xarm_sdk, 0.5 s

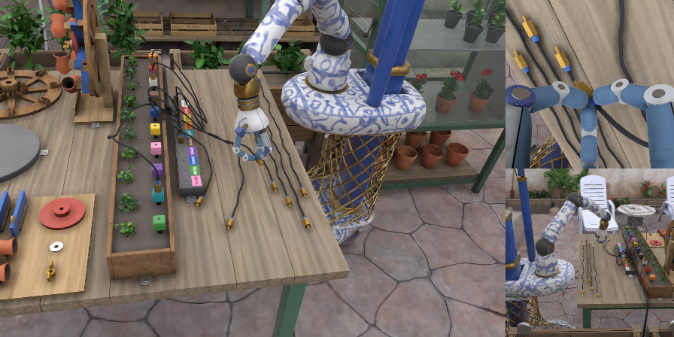R 417 419 66, -17 30 -94, 47 -81 -34, 9, tips 0 -11 130, 12 6 133, -12 6 132. Base. Camera 699 1331 805, -22 -74 -63, -97 21 9
arm.set_servo_cartesian([416.9, 418.5, 66.2, -159.9, -0.1, 29.9])
arm.set_gripper_position(54)
arm.move_thumb(0.0, -11.0, 130.5)
arm.move_index(11.7, 5.7, 132.8)
arm.move_middle(-12.1, 6.0, 132.5)
base.move(0.0, 0.0, 0.0)

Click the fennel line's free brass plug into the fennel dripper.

arm.set_servo_cartesian([413.0, 402.7, 71.3, -160.9, 0.0, 34.6])
arm.set_gripper_position(0)
arm.move_thumb(0.0, -7.2, 129.1)
arm.move_index(0.0, 0.6, 124.5)
arm.move_middle(-0.1, 2.0, 123.5)
base.move(0.0, 0.2, 0.0)
